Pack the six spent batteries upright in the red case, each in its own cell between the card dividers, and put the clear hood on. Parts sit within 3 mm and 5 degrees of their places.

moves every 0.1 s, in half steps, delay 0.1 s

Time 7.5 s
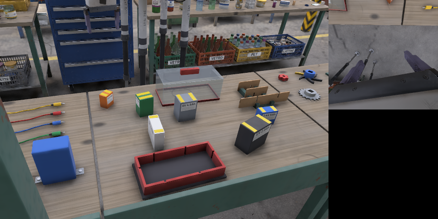C538 R441598513499600499415499448110e437553603

hold
B501498499
B505495497
B510489495
B516483492
B520476489
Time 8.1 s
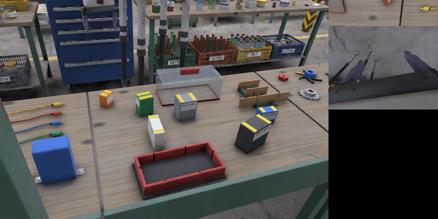C538 R438598510499600499414499449110e436553600

B525471486
B528467484
B532464482
B534460481
B537458480
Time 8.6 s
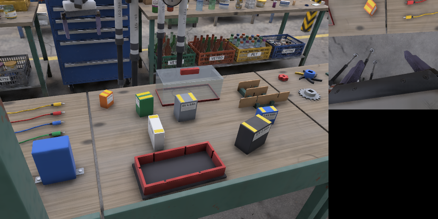C538 R423598493499600499411499453110e426553585

B538456479
B539455478
B538454478
B538455478
B537457479
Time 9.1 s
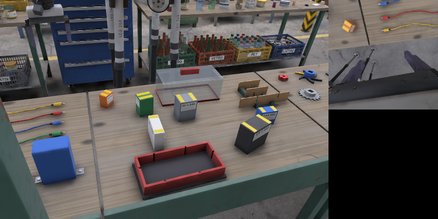C538 R399598470499600500408499460110e410553561

B535460481
B532463482
B529466484
B526470485
B522475488
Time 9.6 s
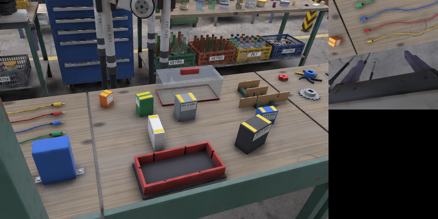C538 R376598450499600500406499467110e392553539

B517481491
B512487494
B506493496
hold
hold
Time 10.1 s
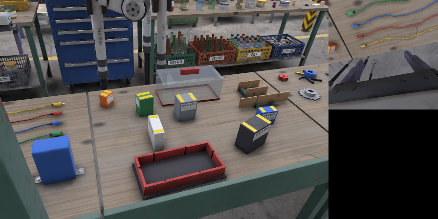C538 R369599445499600500405499469110e387553533

hold
hold
hold
hold
hold
R525490497500496500460
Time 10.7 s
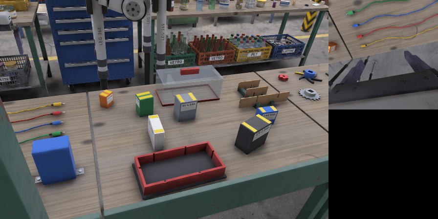C538 R369598445499600500405499469110e387553534

R555484498500490500460
R592484495500482500460e505484507
R618492494500478500500e504486503
R634500495500476500460e503490494
R638506497500476498460e502494486
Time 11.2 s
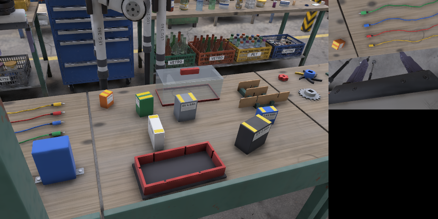C538 R389596444498600499410498457073e387550534

R640508497500474498460e501494478
R640508497500474498500e503490466
R639510499500474498500e502494458
R637512501500474498500e505492448
R637514503500474498500e509490437
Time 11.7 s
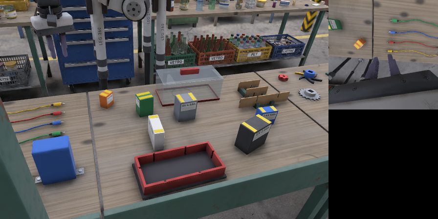C538 R421598444499600499420498440025e388549528

R637516503502476500500e512484427
R637516505500476498500e517486420
R636516507500474498500e521496408
R636516507500474498500e523520390
R636516507500474500500e535520380
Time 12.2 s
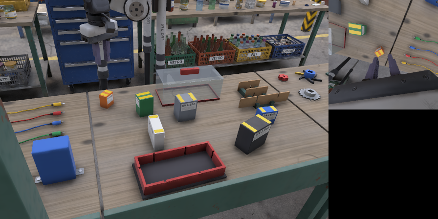C538 R460602446499600499438499422025e393547503

R634518509500476500500e551504382
R634518511500476500500e566488386
R636520513500476498500e577500384
R636520513500474498500e586526379
R634522513500474498500e601526385
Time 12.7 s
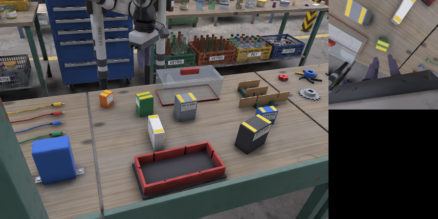C538 R491606448499600499454499411025e406546478

R633522515500474500500e611510398
R633522517500474500500e621500412
R633522519500476500500e628504423
R635524519500476498500e632504436
R634524521500476498500e635508448
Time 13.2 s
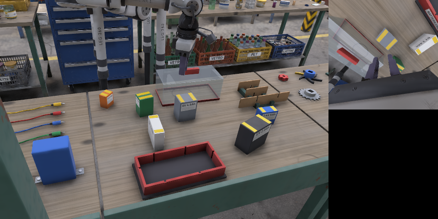C538 R526612452499600500476499403025e436550453

R632524521500474498500e635510460
R632526523500474498500
R632526523498474498500
R632528525498476500500e637526491
R632530525500476500500e635524503
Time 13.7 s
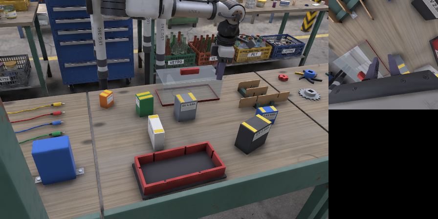C538 R560619459499600500498500400025e472554443

R632532527500476498500e630530512
R632534527500474498500e626534522
R629536528500476498500e623536531
R621540527498478498500e617532541
R608544523498480498500e601534542
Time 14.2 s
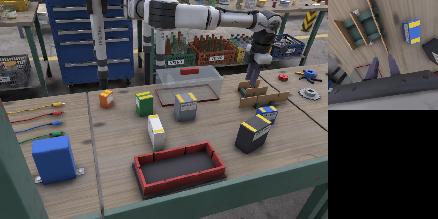C538 R594627466499600500520500402025e506561447

R579542515500484498500
R547536509500490498500
R520522501
hold
hold
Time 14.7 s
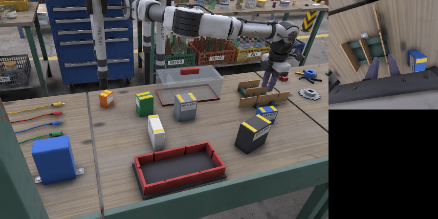C538 R612636471499600500531500405025e523569455

R500500498
R502502498
R505520497
R507538495500500498500
R505550497
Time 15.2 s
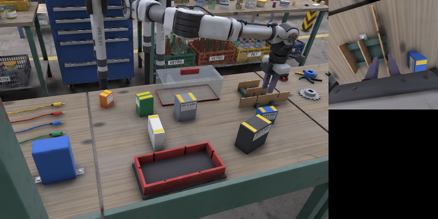C538 R612639470500600500531500405025e523570455

R502548500e500520500
R500538500e504512503
R500528500500500500474
R500516500
hold
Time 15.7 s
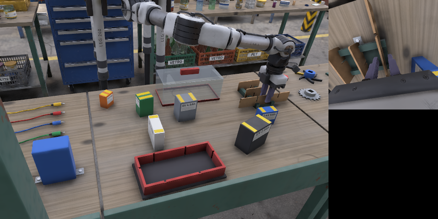C538 R613649470500600500531500405025e524575455

R500502502
hold
hold
hold
hold
R500474498
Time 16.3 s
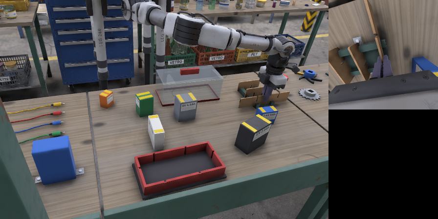C538 R613649470501600500531500405003e524575455

R497442495500504500500
R486408484498514500500e477450491
R468394471500530500500e462436485
R447400448500550500500
R433420434502564500500
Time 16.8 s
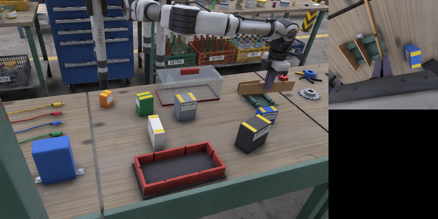C538 R608630466501600499517499401003e520566454

R422444424502572502500e421458473
R422462424500576502500
R420474424500576502500
R419482426500576502500e422478483
R420490424502576502500e423478487
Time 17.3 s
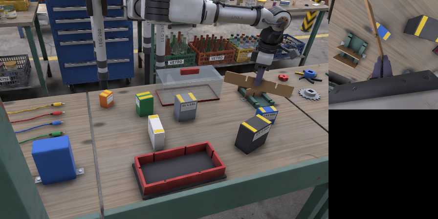C538 R589618447500600499453500412003e500556447

R422494424500576500500e429482490
R422498422500576500500e430488492
R422500424500574500500e434490495
R422504424502574500500e438492497
R422508424500574502500e441494500
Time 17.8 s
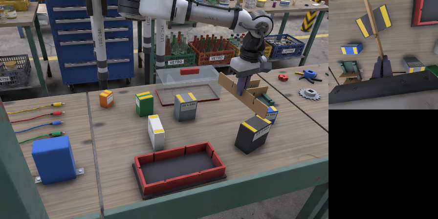C538 R568617427500600500408500460003e481552444

R420512424500576502500e445494502
R422512424500576500500e447496503
R422514424500576500500e451500503
R422518424500574500500e459502502
R422522424500574500500e461506503
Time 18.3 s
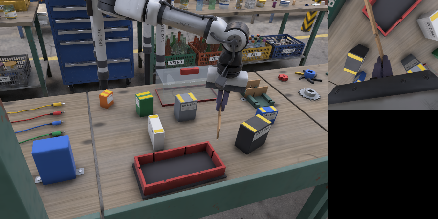C538 R548620407500600500404500526003e467551444

R420524424498576500500e465508501
R420528424500576500500e470514500
R422532424500574500500e478516499
R425540429500570500500
R433544434498564502500
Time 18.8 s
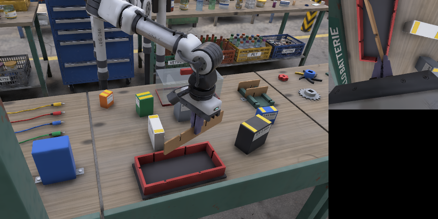C538 R528628388501600500441500581003e459554445

R452542453498546502500
R473538474498526500500
R489524490500510500500
R496510497500504500500
hold
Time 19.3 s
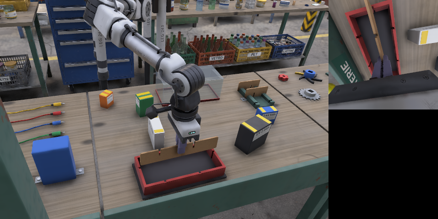C538 R519637379501600500467501594003e457560443

hold
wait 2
R500502500
R498506500
R496510499500500502500
R496510499
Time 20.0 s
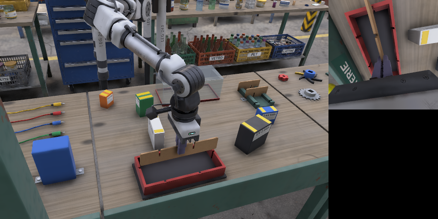C538 R519637379501600499467501594003e457561443

R498510502
R500510502
R500512500e504500499
R500512500
R500510500
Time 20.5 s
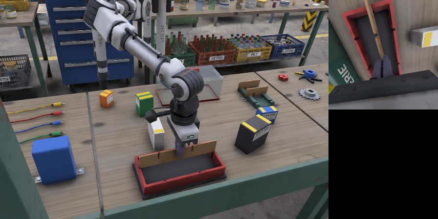C538 R518640379500600499467501594003e457561443

R500512500
R500514500
R500512500
R500512500
R500510500
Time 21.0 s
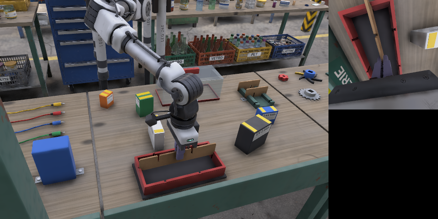C538 R518643379500600499467501594003e457563443

R500510500
R500510500
R500512500
R500512500
R500512500
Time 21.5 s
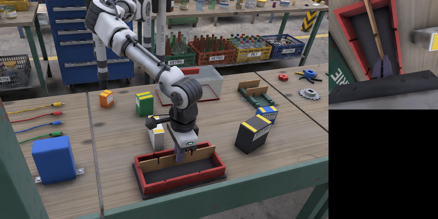C538 R518646379500600499467501594003e457565443

R500510500
R500510500
R500512500
R500510500
hold
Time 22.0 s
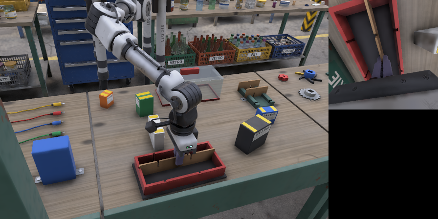C538 R518649379500600499467501594003e457566442

R500502500500500500500
hold
hold
R500500500
hold
hold
hold
R500500500500500500515
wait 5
R500490500
